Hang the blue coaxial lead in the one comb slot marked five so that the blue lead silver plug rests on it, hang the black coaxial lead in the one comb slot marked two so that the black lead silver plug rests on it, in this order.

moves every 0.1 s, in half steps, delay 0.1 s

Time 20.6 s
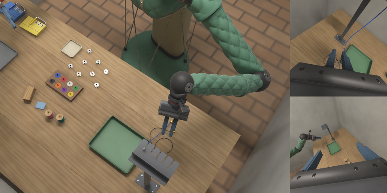C565 R374707405553544428418505443110e343773533 L516790343479573435402486516020e629814420

L495574490535484492500
L491572487535484492500
L487572485535484490500e489438445
L485568483533484492500e489428443
L483564481528484494500
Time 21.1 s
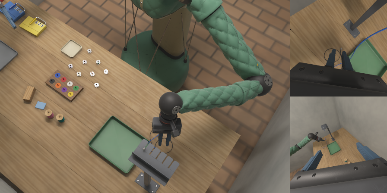C565 R374707405553544428418505443110e343773533 L513811339494591459400492497020e626802409

L479560483524488495500
L479544487516494497500
L481532491508498498500
L490516495
L496504500
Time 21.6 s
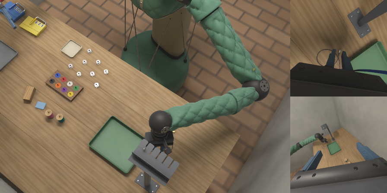C565 R375707405553544428418505443110e343773533 L509823335499596471401496490020e620802404

hold
hold
hold
hold
L500500502500500500497
L498506500
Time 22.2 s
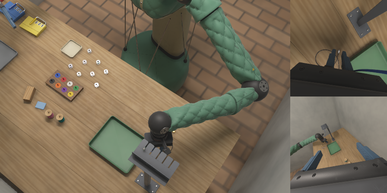C565 R374707405553544427418505443110e343773533 L508823335499596470401496491020e619802404

L496512498
L496516498
L498516498498502500500
L498516500
L500514500
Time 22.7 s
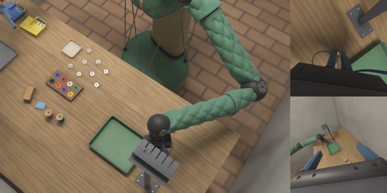C565 R374707405553544428418505443110e343773533 L507828333499595470400496491017e619803404

L500510500500500500500
L500506500
L500502502
L502500502
hold
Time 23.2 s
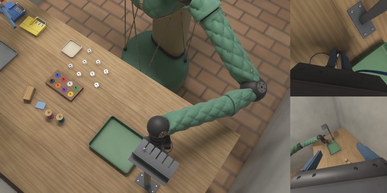C565 R374707405553544427418505443110e343773533 L507831333499595470400496491017e619805405

hold
L502496502500500500483
hold
hold
hold
hold
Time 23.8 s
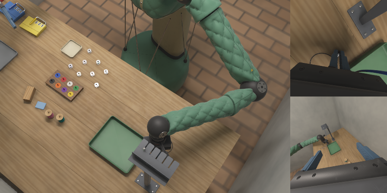C565 R375707405553544428418505443110e343773533 L507831333499595470400496491008e619804405

hold
L508472506498502500500
L518446509494502502500
L524428507482508505500e527478510
L524424505471512508500e539486522
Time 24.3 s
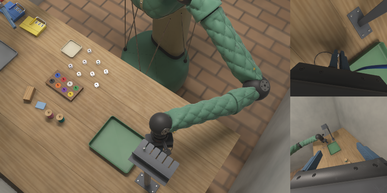C565 R374707405553544428418505443110e343773533 L510824333497594467400495493008e621802405

L522426505465514508500e538496530
L518428503465516508500
R500498502 L516428501463516508500
L516432499463516510500
L514430499463516510500
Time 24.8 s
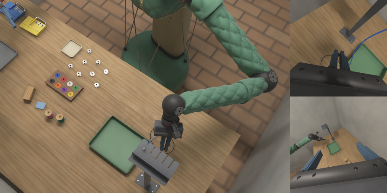C565 R374707405553544427418505443110e343773533 L515803334482577438402487512008e633804417

L514430499465514510500
L512428497463514508500
L510428497463516508500
L510428495463516510500e508530535
L510430495463516510500e506528534
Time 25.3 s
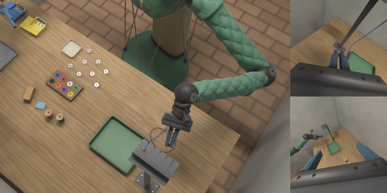C565 R375707405553544428418505443110e343773533 L518787333468554422405486529008e636812426

L509430490463516510500e502526528
L507430490465516510500e499524524
L505430488463516510500e497522518
L503430484463516510500e497516514
L499430480463516510500e496512506
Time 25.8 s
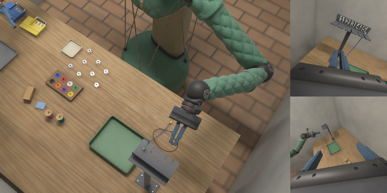C565 R374707405553544427418505443110e343773533 L520769329453524415412490546008e637819435

L495432478465516510500e494504496
L492440471467514508500e491498485
L486448467471512508500e488492473
L482464467482508505500
L482478471490504503500
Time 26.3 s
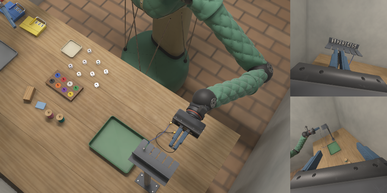C565 R374707405553544427418505443110e343773533 L518754321442497419419499559008e636819434

L487488483496502502500
L494494496
hold
hold
hold
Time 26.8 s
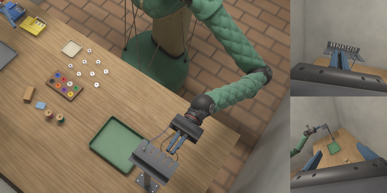C565 R375707405553544427418505443110e343773533 L515752318440494420420499560008e634818430

hold
hold
hold
hold
hold
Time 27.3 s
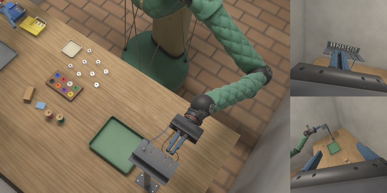C565 R374707405553544427418505443110e343773533 L515753318440494420420499560008e634818430

L498496500
L494496498
L494496496500500498500
L494496496
L496496496
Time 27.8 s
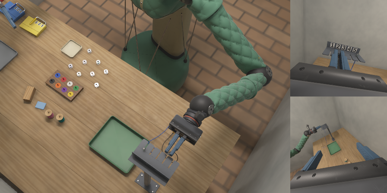C565 R374707405553544428418505443110e343773533 L514753316440495420420500560008e633817428

L496494496
L494494496
L492496496
L490496493
L491496489e489492481
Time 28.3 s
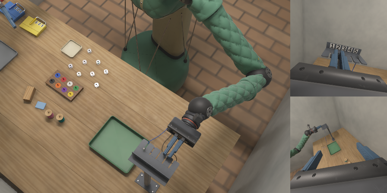C565 R374707405553544427418505443110e343773533 L512753314440495420420500560008e632817426

L489496487e491488479
L489496487e487492479
L491496489e487494481
L492494494e489494483
Le493496490
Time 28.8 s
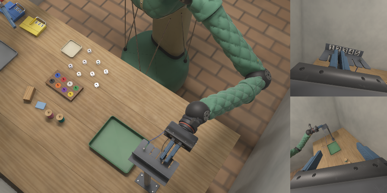C565 R374707405553544427418505443110e343773533 L510753310440495420420500560008e630815423

L500496502
hold
hold
hold
hold
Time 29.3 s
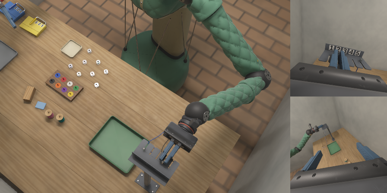C565 R374707405553544427418505443110e343773533 L509753310440495420420500560008e630815422

hold
hold
hold
hold
L500498504e482518495
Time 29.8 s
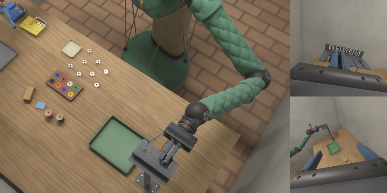C565 R374707405553544427418505443110e343773533 L509753310440495420420500560008e630815422

L500502504e476528499
L500502502e478524499
L500494504e500490492
hold
hold
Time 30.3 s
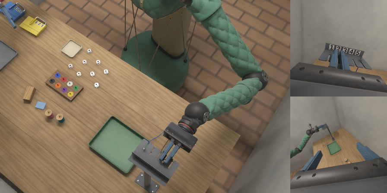C565 R374708405553544428418505443110e343773533 L509753310441495420420500560008e628818423

hold
hold
hold
hold
hold
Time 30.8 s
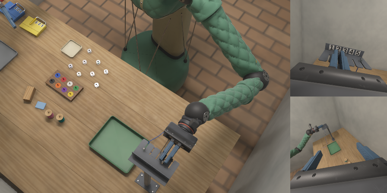C565 R374707405553544427418505443110e343773533 L509753310441495420420500560008e628817422

hold
L500496504500500500512
hold
hold
hold
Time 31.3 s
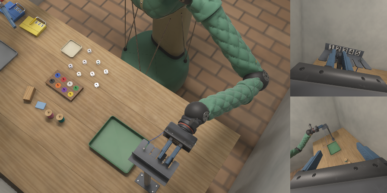C565 R374707405553544427418505443110e343773533 L509753310441495420420500560020e628817422

hold
hold
hold
hold
hold
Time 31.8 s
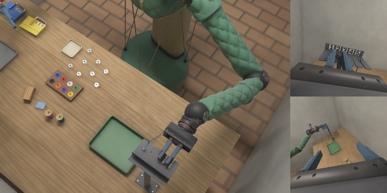C565 R374707405553544427418505443110e343773533 L509753310441495420420500560020e628817422

hold
L515486521
L530476542504500498500
L544464563513500491500
L552456571521500483500e559436513
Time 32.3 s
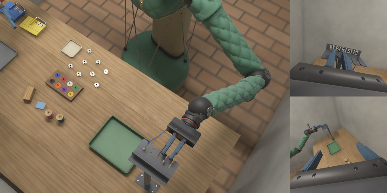C565 R375707405553544428418505443110e343773533 L515749317441500420420500559020e634815426

L548456569523500483500e552434507
L542460563521500485500e536448502
L531470548515500489500
L522476535508502492500
L513484519504500496500
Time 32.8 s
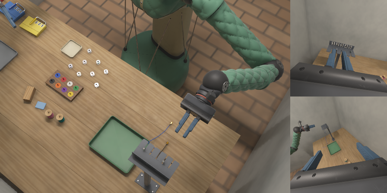C565 R374707405553544427418505443110e343773533 L524741331441518421420500560020e642806429

hold
L502494506
hold
hold
L500496502
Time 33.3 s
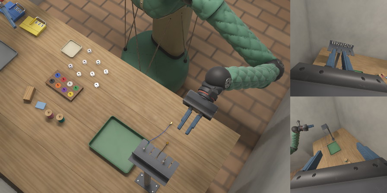C565 R375707405553544428418505443110e343773533 L526740332442520421420500559020e643805429

hold
hold
hold
hold
hold
hold
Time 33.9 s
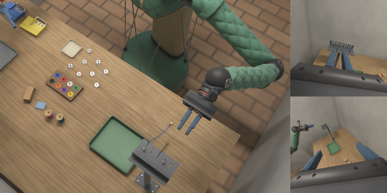C565 R374707405553544427418505443110e343773533 L526740332442520421420500560020e643805429

hold
hold
hold
hold
hold
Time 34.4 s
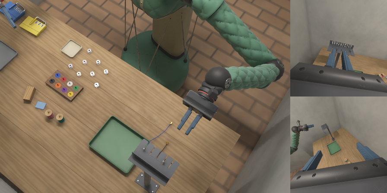C565 R374707405553544427418505443110e343773533 L526740332442520421420500560020e643805429

done
